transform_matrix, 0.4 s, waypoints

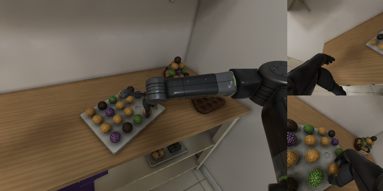R 519 -149 37, 0 0 -100, 98 -21 0, 32, tips 15 15 125, 15 80 126, 6 43 74, -10 40 66, -21 40 59. L 318 282 244, 0 0 -100, -88 -48 0, 96, tips 15 12 123, 21 -106 124, 4 -106 125, -13 -107 122, -28 -104 102. Base. Head -15 33. Camera 138 -22 454, 75 -21 -63, -25 -97 3
right matrix: 0.212 0.977 0.000 0.519 0.977 -0.212 0.004 -0.149 0.004 0.000 -1.000 0.037; gripper: 0.032; thumb: 0.015 0.015 0.125; index: 0.015 0.080 0.126; middle: 0.006 0.043 0.074; ring: -0.010 0.040 0.066; little: -0.021 0.040 0.059
left matrix: 0.479 -0.878 0.002 0.318 -0.878 -0.479 -0.003 0.282 0.004 -0.001 -1.000 0.244; gripper: 0.096; thumb: 0.015 0.012 0.123; index: 0.021 -0.106 0.124; middle: 0.004 -0.106 0.125; ring: -0.013 -0.107 0.122; little: -0.028 -0.104 0.102
base: 0.000 0.000 0.000
head: -0.255 0.570

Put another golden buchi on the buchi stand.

right matrix: 0.212 0.977 -0.001 0.517 0.977 -0.212 0.003 -0.149 0.002 -0.002 -1.000 0.035; gripper: 0.011; thumb: 0.015 0.021 0.125; index: 0.015 0.069 0.126; middle: 0.006 0.044 0.073; ring: -0.010 0.041 0.066
left matrix: 0.479 -0.878 0.000 0.317 -0.878 -0.479 -0.002 0.282 0.002 0.001 -1.000 0.242
head: -0.257 0.570
